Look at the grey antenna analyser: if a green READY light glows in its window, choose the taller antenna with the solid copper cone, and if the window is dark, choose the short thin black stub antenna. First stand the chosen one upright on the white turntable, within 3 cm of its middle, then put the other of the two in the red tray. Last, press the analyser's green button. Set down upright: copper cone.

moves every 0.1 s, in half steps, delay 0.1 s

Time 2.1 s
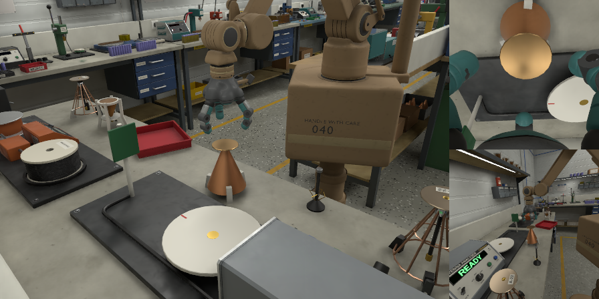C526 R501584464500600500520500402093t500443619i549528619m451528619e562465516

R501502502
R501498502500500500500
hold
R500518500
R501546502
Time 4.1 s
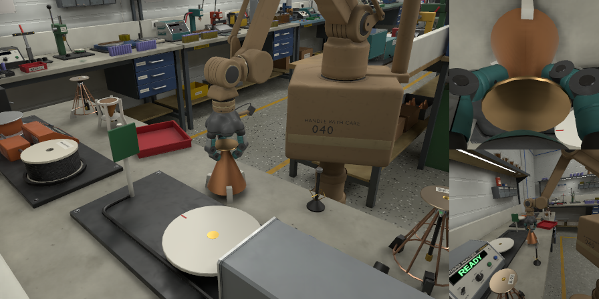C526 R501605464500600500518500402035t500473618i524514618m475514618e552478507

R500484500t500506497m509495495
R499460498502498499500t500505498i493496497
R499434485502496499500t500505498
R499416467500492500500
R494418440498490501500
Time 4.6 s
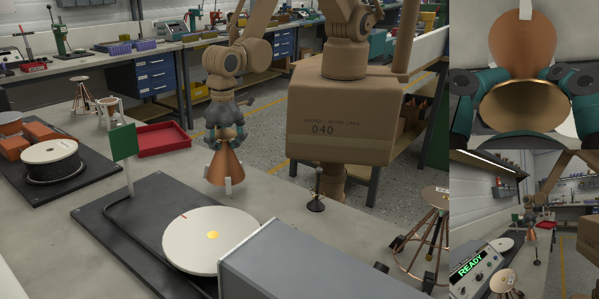C526 R500595461500600501520501402031t500474617i523513617m477513617e555474509

R491432417500490500500
R487454396500490500500
R487474387500490500500
R487488383498490501500
R489496382498488501500
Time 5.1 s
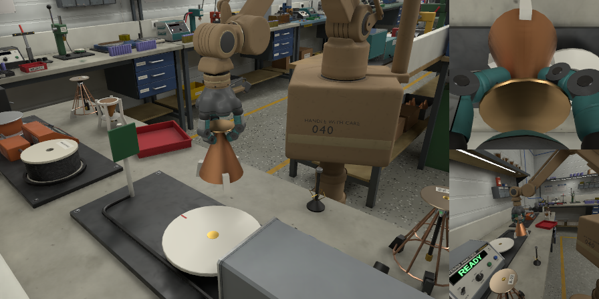C526 R498582437501600501529501404031t500474617i523513617m477513617e560474505

R487500383498488501500
R488504385498490501500
R487506392498490501500
R488508403498492501500i494495496m506495496
R492514423498492501500i494495496m506495496
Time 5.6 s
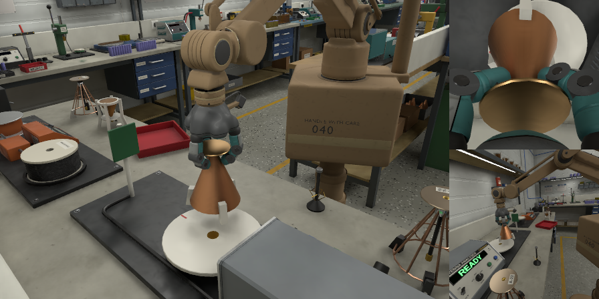C526 R495582408500600501538501407031t500474617i523513617m477513617e557492490

R494520440497494499500i494495496m506495496
R497516463i494495497m506495497
R497508486i494495497m506495497
Ri494495496m506495496
Ri494495496m506495496
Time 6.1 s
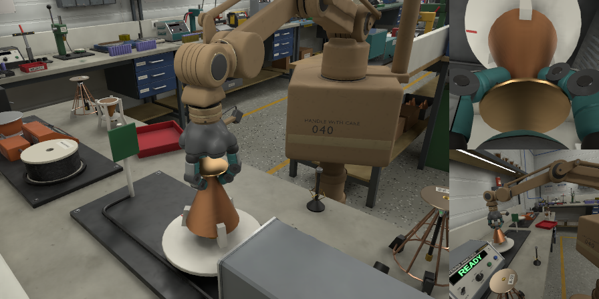C526 R493585397501600501541500409031t500474617i523513617m477513617e556509483

Ri494495496m506495496
Rt500506497i494495496m506495496
R500502500i494495496m506495496
R501512502498498501500i494494496m506495496
R502524504495498503500i494494496m505494496
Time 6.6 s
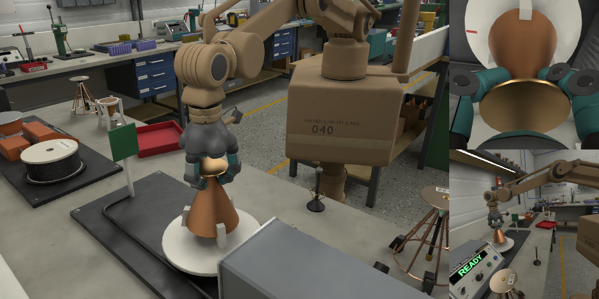C526 R493586397501600500541500409031t500474617i523513617m477513617e555509483

R502524504i494494496m505494496
R501518502i494494496m505494496
R500510500i494494496m505494496
Ri495494496m505494496
Ri495494497m505494497
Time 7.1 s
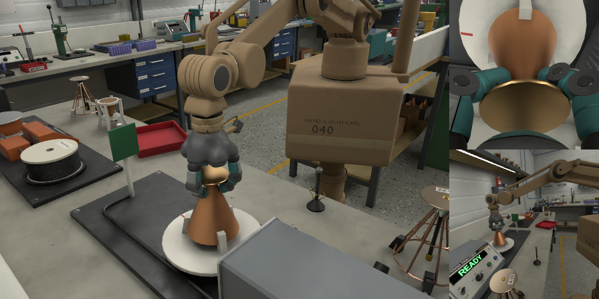C526 R494590397500600498542498409031t500474617i523513617m477513617e555509483

Ri495494497m505494497
Rt500504498i496496498m504496498
Rt500501499i499499499m501499499
R501498502t500499500i501500500m499500500
hold
Rt500499500i501501500m499500500
Rt500499500
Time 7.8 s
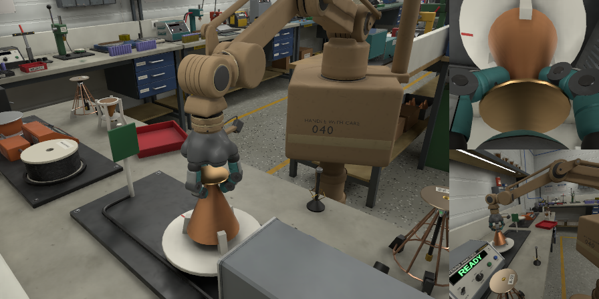C526 R494590398500600498542498409035t500473617i524514617m476514617e555509483

Rt500496500i503502500m497502500
Rt500490501i508505501m492505501
Rt500486502i512507502m487508502
Rt500486502i513508502m486508502
Rt500487501i513507501m487507501
Rt500487501i512507501m488507501
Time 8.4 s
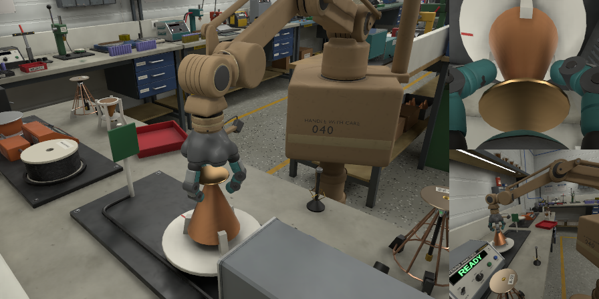C526 R494590398500600498542498409066t500456619i537521619m462522619e555508483

Rt500487500i512507500m489507500
Rt500490500i509505500
hold
Rm497502500
R500490500i502501500
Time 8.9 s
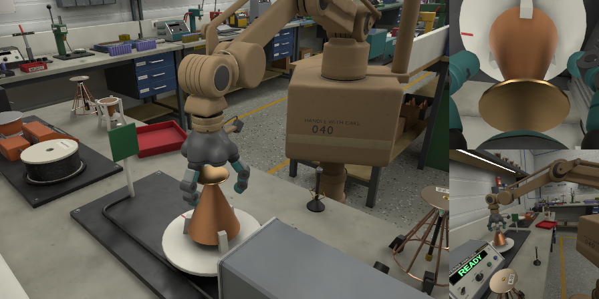C526 R494590398500600498542498409092t500443620i548528619m452528620e555508483

R500460500
R507432505t500502500i497499500m502499500
R529422521500498500500t500506500i494497500m506497500
R555432537500494500500t500509500i491495500m509495500
R580460551500492500500t500511500i490494500m510494500
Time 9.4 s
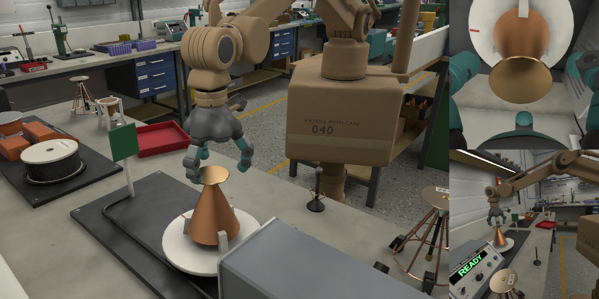C526 R497577400500600498542498409087t500446620i546527619m453527620e558499485

R596488559500490500500t500512500i490494500m510494500
R600508563502490499500t500512500i490494500m511494500
R598514564502492499500t500512500i490494500m511494500
R600516563502492499500t500511500i490494500m511494500
R600516563502492499500t500502499i498499499m503499499
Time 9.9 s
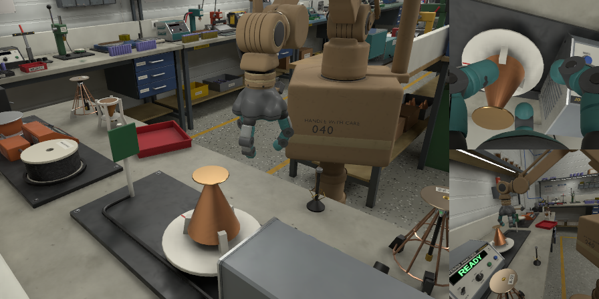C526 R524577417499600498550498413051t500465620i531518620m469518620e573472497

R602516562502490499500t500505498i494496497m507496497
R600518563502490499500t500503500i498499500m502499500
R599524561504490498500t500504501i497498501m503498501
R594532560504492498500t500503501i498499501m502499501
R582542550502492499500t500501500i499499500m502499500
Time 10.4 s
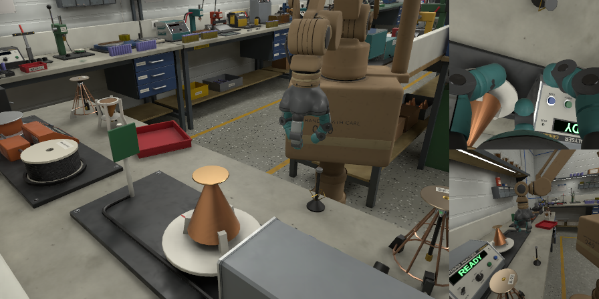C526 R548581432499600499557499418041t500469620i527516619m473516620e581463503

R566552540502494499500t500506498i493496497m507496497
R542558525501494497500t500501500i498499500m501499500
R523554513
R509532504502496499500
hold
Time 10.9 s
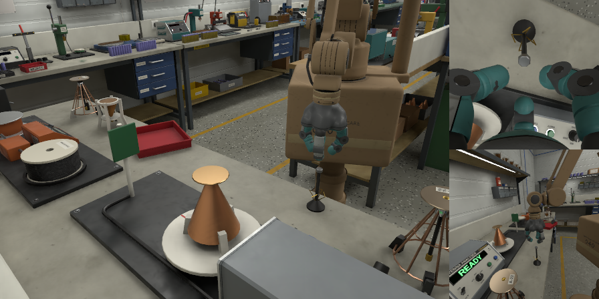C526 R560594440500600499560499420035t500472619i524514619m476514619e584465499

hold
hold
R498522501
R498546501t500502500i499499500m502499500
R498556501502502499500t500505500i496498500m504497500
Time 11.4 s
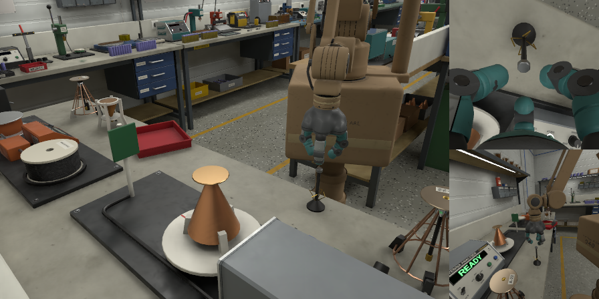C526 R560598440500600500561500421036t500472620i525514619m476514620e584467497

R498552501t500505500
R498544501t500505500i496498500m505497500
R500534500t500505500i496497500m506497502
R500518500t500505500i495497502m506497503
Rt500506500i494497503m507496501
